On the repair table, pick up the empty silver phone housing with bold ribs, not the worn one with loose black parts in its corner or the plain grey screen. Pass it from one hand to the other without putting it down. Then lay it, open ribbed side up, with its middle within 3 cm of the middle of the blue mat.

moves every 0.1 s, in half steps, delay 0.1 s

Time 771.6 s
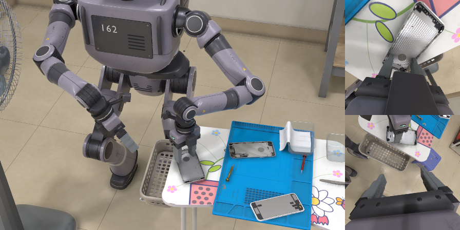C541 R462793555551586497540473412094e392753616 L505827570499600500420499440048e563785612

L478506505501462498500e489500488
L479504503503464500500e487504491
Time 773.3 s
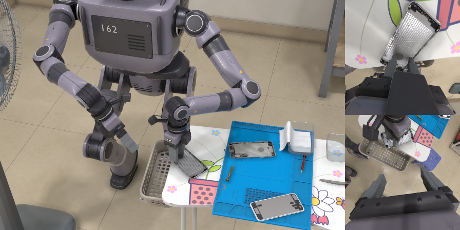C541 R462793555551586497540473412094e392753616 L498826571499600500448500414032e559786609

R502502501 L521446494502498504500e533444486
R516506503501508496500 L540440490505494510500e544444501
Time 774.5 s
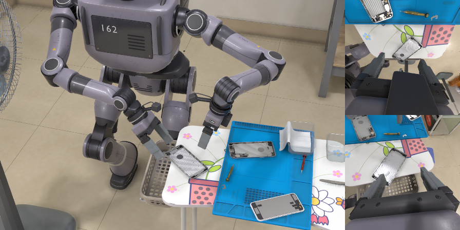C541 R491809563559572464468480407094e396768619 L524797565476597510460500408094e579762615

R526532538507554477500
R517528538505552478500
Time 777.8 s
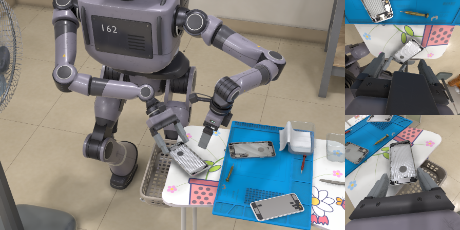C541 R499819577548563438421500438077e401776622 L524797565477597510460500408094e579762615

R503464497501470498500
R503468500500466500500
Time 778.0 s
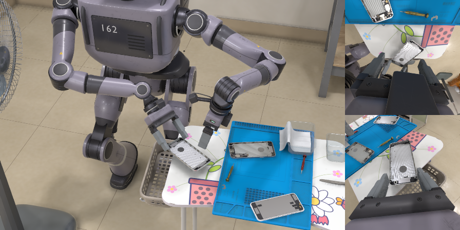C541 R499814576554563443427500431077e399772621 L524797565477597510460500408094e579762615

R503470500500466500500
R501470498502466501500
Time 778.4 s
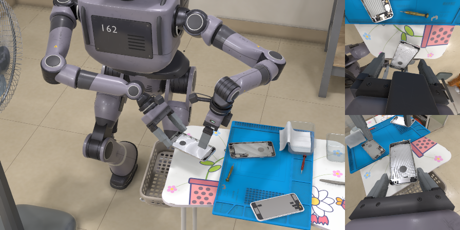C541 R500808576566563458446500416077e394761617 L524797565477597510460500408094e579762615

R500478500501478498500
R500484500500486500500
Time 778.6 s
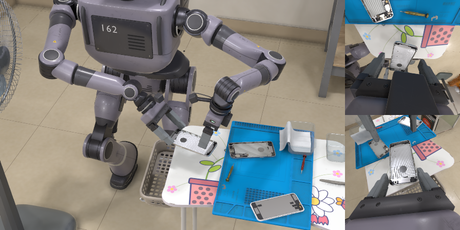C541 R500804576570563466456501410077e394755616 L524797565477597510460500408094e579762615

R500494500500492500500
hold
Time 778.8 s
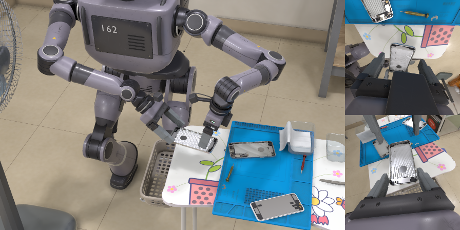C541 R500803576572563470460501408077e393752615 L524797565477597510460500408094e579762615

hold
hold
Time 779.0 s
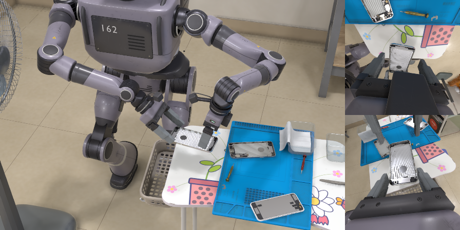C541 R500802576572563471463501407077e393752615 L524797565477597510460500408094e579762615

hold
L500508503
L502516504499500502500
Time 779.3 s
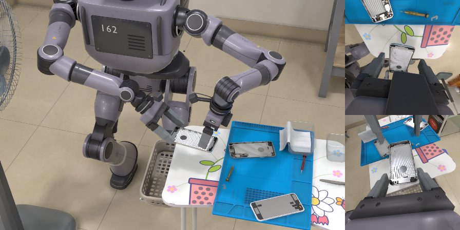C541 R500802576572563471463501407077e393752615 L524797565477597510460500408094e579762615

L502522504
L502524504
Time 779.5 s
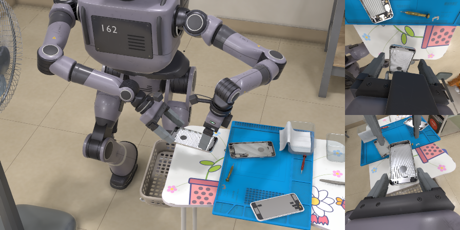C541 R500802576572563471463501407077e393752615 L524800565476597510461500408094e580762616

L502524501
L500522500
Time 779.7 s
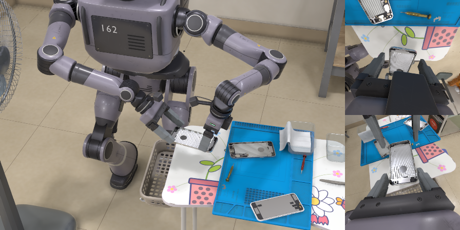C541 R500802576572563471463501407077e393752615 L525802566476597510460499408094e580762617

L500518500
L500512500
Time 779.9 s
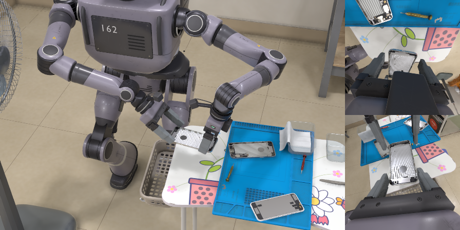C541 R500802576572563471463501407077e393752615 L524804565476597510460499408094e581762617

L500506500
hold
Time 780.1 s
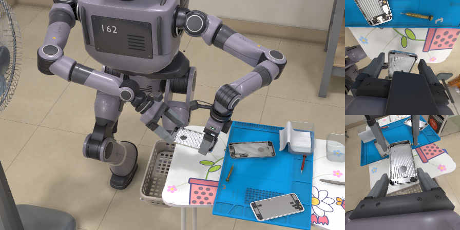C541 R500802576572563471463501407077e393752615 L525805565476597510460499408094e581763617

hold
L500500500500500500474
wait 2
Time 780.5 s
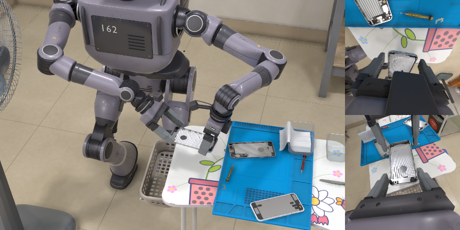C541 R500802576572563471463501407077e393752615 L524806566476597510460499408094e581763617

hold
hold
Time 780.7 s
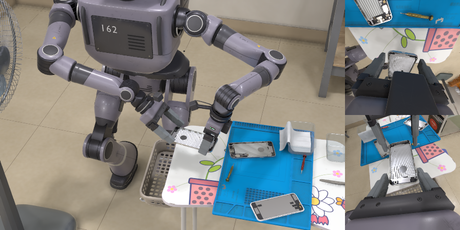C541 R500802576572563471462501407077e393752615 L524806566476597510460500408077e581763617

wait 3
R502500501500500500517
hold
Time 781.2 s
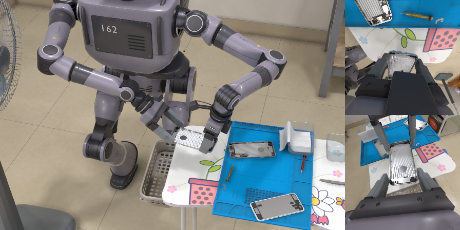C541 R500802576572563471462501407077e393752615 L524806566476597510460500408077e581763617

hold
hold
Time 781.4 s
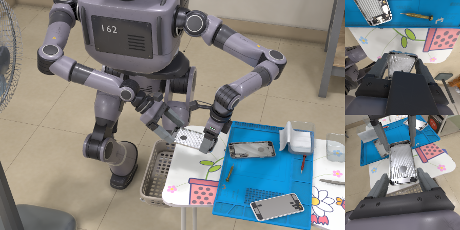C541 R500802576572563471462501407080e393752615 L524806566476597510460500408077e581763617

hold
hold
L508500497
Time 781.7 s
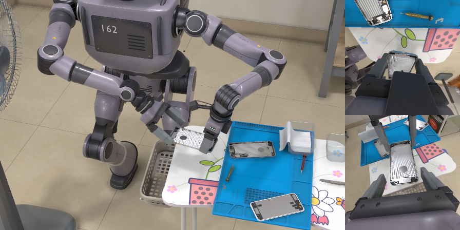C541 R500802576572563471462501407094e394752615 L524806566476597510460499408077e581763617

L521500491
L544502482
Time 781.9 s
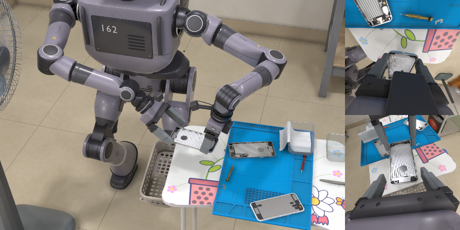C541 R500802576572563471462501407094e394752615 L525806565476597510460499408077e581763618

L568506476500498500500
L587512475500492500500
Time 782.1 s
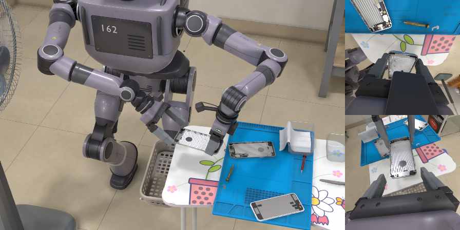C541 R500802576572563471462501407094e394752615 L531806563476597510460500408077e581762618

L598518478500488500500
L602524482500486500500
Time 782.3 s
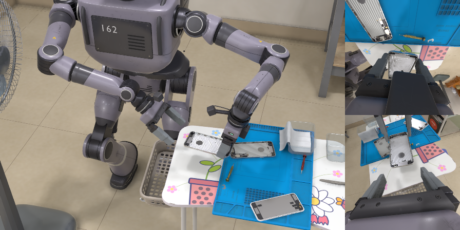C541 R500802576572563471462501407094e394752615 L541807560475596509464500407077e583759620

L601528484500484500500
L602528485500482500500
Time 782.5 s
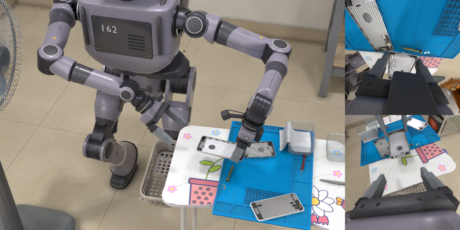C541 R500802576572563471462501407094e393752615 L549809559475596508467500406077e585756623

L602528485498482499500
L602530485498482499500
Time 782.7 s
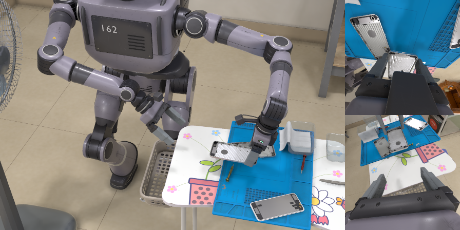C541 R500802576572563471462501407094e393752615 L562813557474596507475500403077e586754624

L602530485501484498500
L597530485501484498500
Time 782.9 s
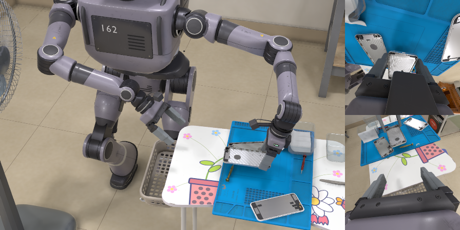C541 R500802576572563471462501407094e393752615 L573816555474596504481499402077e586754625

L585532486501486498500
L564532489500490497500
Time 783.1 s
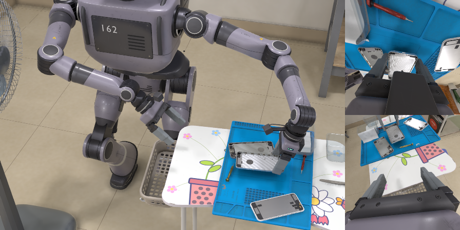C541 R500802576572563471462501407094e393752615 L583820554474596504487500401077e585757623

L536528494498494499500
L515518497
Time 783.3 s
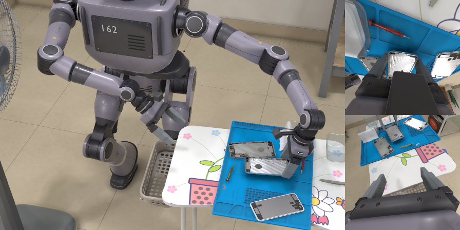C541 R500802576572563471462501407094e393752615 L589823553474596503490500400077e583760620

L504508498500498500500
hold
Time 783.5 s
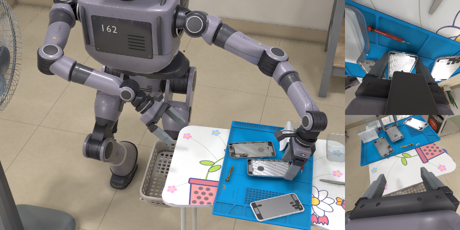C541 R500802576572563471462501407094e393752615 L590825553474596502491500400077e582761620

hold
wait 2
L500500500
